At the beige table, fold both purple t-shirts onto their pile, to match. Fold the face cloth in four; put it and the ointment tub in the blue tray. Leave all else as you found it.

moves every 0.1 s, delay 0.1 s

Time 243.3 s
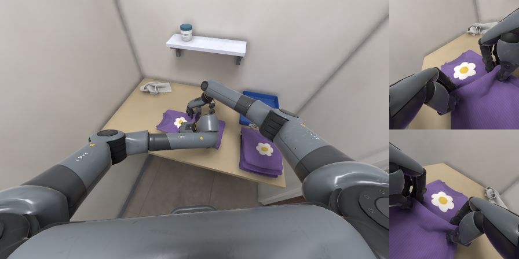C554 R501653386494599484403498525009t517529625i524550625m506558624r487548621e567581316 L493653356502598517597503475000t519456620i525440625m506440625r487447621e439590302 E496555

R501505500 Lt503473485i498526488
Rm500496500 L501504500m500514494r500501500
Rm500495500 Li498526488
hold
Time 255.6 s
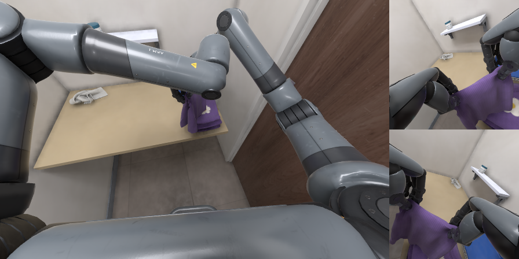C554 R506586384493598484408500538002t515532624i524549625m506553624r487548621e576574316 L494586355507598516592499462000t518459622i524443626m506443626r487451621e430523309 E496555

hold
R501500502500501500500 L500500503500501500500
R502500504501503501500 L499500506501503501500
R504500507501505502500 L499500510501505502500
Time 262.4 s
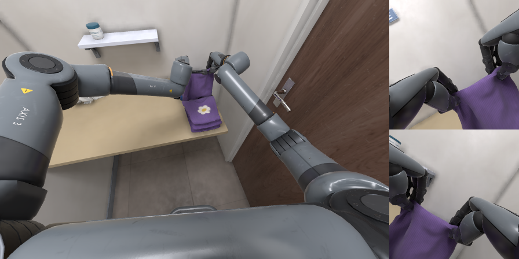C554 R522600420473587541480453586002t513534623i524549625m506554625r487549622e578595303 L491599413507587549521547414000t519459623i524443626m506445626r487452621e427542312 E496555

R503506488 L502507488e497499499
R503508489 L503508488e497499499
R503508489 L503507488e497500499
R502508488 L502508488
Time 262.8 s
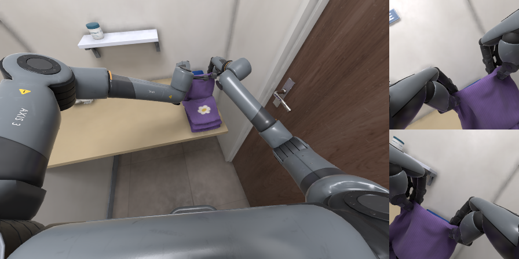C554 R523603415473587541480453586002t513534623i524549625m506554625r487549622e581598299 L492603408507587549521547414000t519459623i524443626m506445626r487452621e426542312 E496555

R502508488499500500500 L502508489499500500500
R503507489 L502508489
R503508489 L503508488
R502508489 L502508489
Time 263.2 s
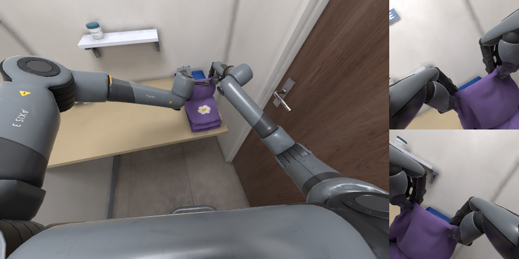C554 R524606410473587540480454586002t513534623i524549625m506554625r487549622e583601294 L494606403507587548521546414000t519459623i524443626m506445626r487452621e425544311 E496555

R502508489 L502507489
R502507490 L502507490499500500500
R502506491499500500500 L502507491
R502505493 L502505493e501500500
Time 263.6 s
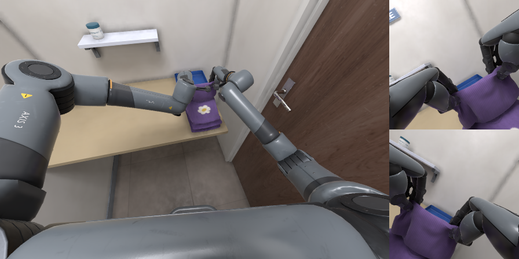C554 R525609406473588540480454587002t513534623i524549625m506554625r487549622e585603291 L495609399507588547521545413000t519459623i524443626m506445626r487452621e424545311 E496555

R502503496e505499497 L501503496e501498500
R501502498 L501501498
hold
R499500499
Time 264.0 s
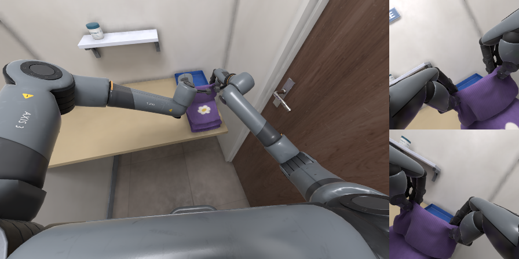C554 R525611405473588539480455587002t513534623i524549625m506554625r487549622e586604290 L495610398507588547521545413000t519459623i524443626m506445626r487452621e424545311 E496555

hold
hold
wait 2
R501501498 L500501498
R501503497 L500502496
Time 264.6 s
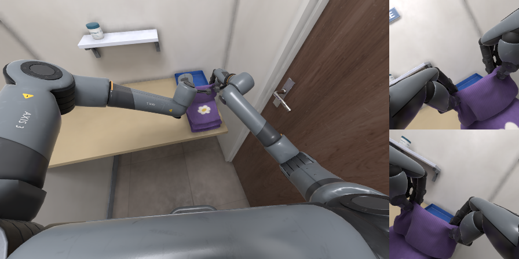C554 R525610405473588539480455587002t512534623i524549625m506554625r487549622e586604290 L495610398507588547521545413000t519459623i524443626m506445626r487452621e424545311 E496555

R501505495 L501504494
R502506492 L502506493
R503507491 L502508491
R503508490 L502508489
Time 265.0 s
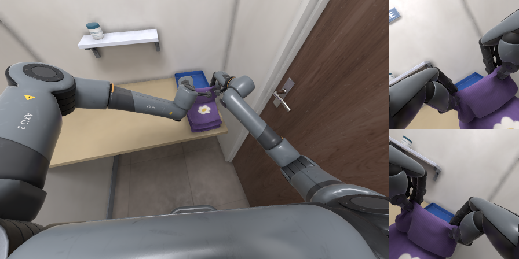C554 R526613402473588539480455587002t512534623i524549625m506554625r487549622e587605287 L496613395507588547521545413000t519459623i524443626m506445626r487452621e424546311 E496555

R502508489 L502509489
R502509489 L502509489
R502509490 L503509489e502503501
R503510490 L503509489e502503501
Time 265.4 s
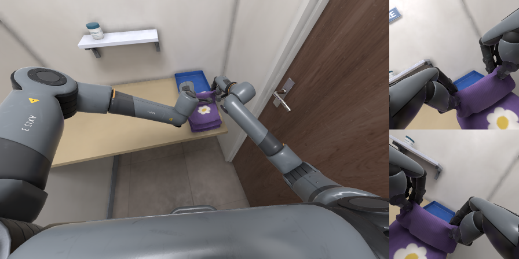C554 R527617397473588539480455587002t512534623i524549625m506554625r487549622e588608282 L497617390507588547521545413000t519459623i524443626m506445626r487452621e424549311 E496555

R503509490 L503509490e501503500
R503509489 L502509490
R502509489 L502509489
R502509489 L502510488
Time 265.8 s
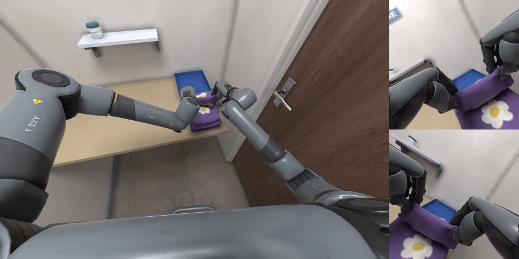C554 R528620393473588539480455587002t512534623i524549625m506554625r487549622e589610277 L498620385507588548521545413000t519459623i524443626m506445626r487452621e424550311 E496555

R502509490 L503509489
R503509490 L502509490
R503510490 L502509490
R502509490 L502510490
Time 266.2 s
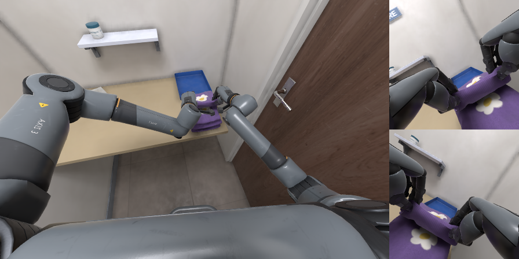C555 R529624389473588539480455587002t512534623i524549625m506554625r487549622e590611273 L499624381507588547521545413000t519459623i524443626m506445626r487452621e424552311 E496555

R502509489 L502510489e502504500
R502509489 L502509489e502504500
R502510490 L503508490e502504500
R502510489 L503509489e502505500
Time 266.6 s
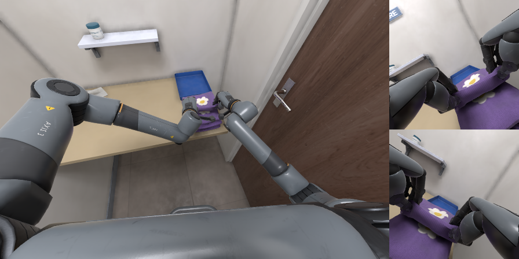C554 R531629384473588539480455587002t512534623i524549625m506554625r487549622e591613266 L500629376507588548521545413000t519459623i524443626m506445626r487452621e425556311 E496555

R502508489 L502509489
R503508489 L502509489
R503507490 L502507490
R502506491 L502505491
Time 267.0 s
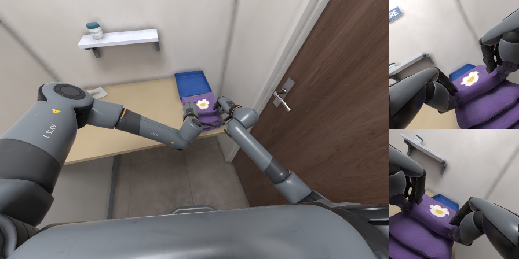C554 R532633379473588539480455587002t512534623i524549625m506554625r487549622e591614261 L501632372507588548521545413000t519459623i524443626m506445626r487452621e426558311 E496555

R501504493 L502504493
R501503495 L501503495
L501502497
hold
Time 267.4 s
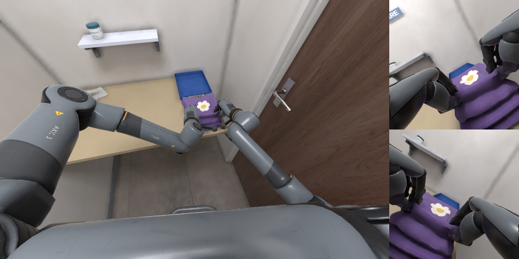C554 R532634377473588539480455587002t512534623i524549625m506554625r487549622e592614259 L502634370507588547521545413000t519459623i524443626m506445626r487452621e426559311 E496555

hold
hold
R500500499
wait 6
R500500498 L500500498
R501501496 L500500496
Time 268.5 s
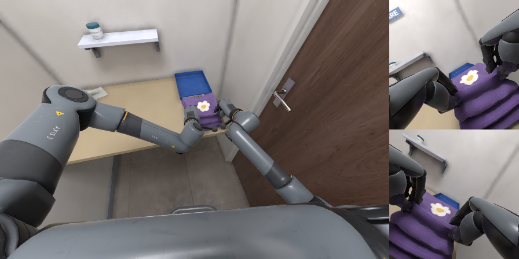C554 R532634377473588539480455587002t512533623i524549625m506554625r487549622e592614259 L502634370507588547521545413000t519459623i524443626m506445626r487452621e426560311 E496555

R501501495 L500500495
R501500496 L501501496
R501500496 L501501496
R501501496500499499500 L501501496
